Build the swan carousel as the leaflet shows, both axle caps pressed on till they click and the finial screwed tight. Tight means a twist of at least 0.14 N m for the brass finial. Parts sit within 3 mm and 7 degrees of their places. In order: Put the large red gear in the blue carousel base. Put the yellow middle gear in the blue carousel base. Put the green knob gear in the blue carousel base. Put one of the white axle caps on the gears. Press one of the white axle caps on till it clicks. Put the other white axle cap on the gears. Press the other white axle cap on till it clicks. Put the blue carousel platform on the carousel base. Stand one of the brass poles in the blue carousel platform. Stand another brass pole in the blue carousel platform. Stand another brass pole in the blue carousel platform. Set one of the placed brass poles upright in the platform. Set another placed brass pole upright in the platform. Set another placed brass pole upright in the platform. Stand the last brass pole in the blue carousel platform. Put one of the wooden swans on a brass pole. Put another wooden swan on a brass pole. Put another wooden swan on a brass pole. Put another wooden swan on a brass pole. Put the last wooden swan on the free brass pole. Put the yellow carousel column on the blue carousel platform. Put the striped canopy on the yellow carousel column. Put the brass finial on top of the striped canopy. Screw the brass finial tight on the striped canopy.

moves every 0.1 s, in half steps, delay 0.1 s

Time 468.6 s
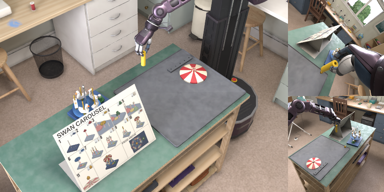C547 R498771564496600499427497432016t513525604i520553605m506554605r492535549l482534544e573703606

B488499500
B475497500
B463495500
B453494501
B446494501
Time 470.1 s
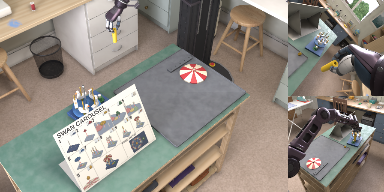C547 R462771608496600499427497431016t513525604i520553605m506554605r492535549l482534544e538703649

B485488513
B477483518
B471478524
B466474528
Rt499508498m500497499 B460469533
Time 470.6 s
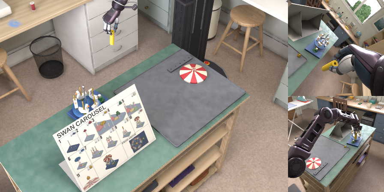C547 R458771603496600499431497428015t514525605i520553605m505553605r492535549l482534544e531704649

B456466537
B453463539
B450461541
B447458545
B446457546
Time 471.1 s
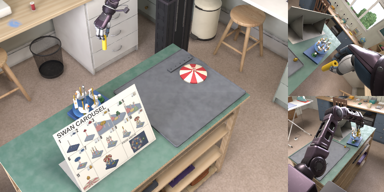C547 R450771593496600499442497419015t513525605i520553605m505553605r492535549l482534544e515704648

B445456546
B445457546
B445456547
B447458545
B448459543
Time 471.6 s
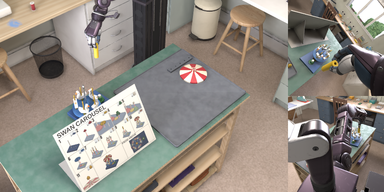C547 R441771578497600498457497410015t513525605i520553605m505553605r492535549l482534544e496704644

B451461541
B456465537
B460469533
B464473530
B470477525
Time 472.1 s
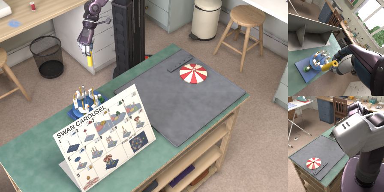C547 R435771564497600497471497404015t513525605i520553605m505553605r492535549l482534544e480703637

B475481520
B482486515
B488492510
B495496504
B496493504
